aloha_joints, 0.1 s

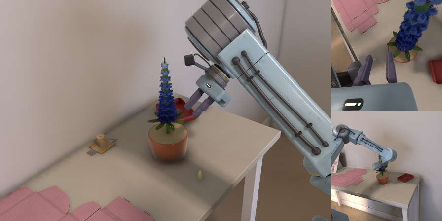R joints -7 49 -60 106 39 122 -10, 545 -124 174, 33 70 -63, 91 -41 2, 33. Torso joints 429. Camera 64 521 665, 56 -64 -53, -77 -64 -4
[-0.131, 0.853, -1.044, 1.856, 0.685, 2.128, -0.180, 0.45, 0.429]

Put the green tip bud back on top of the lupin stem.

[-0.138, 0.905, -1.026, 1.972, 0.739, 2.088, -0.293, 0.45, 0.429]
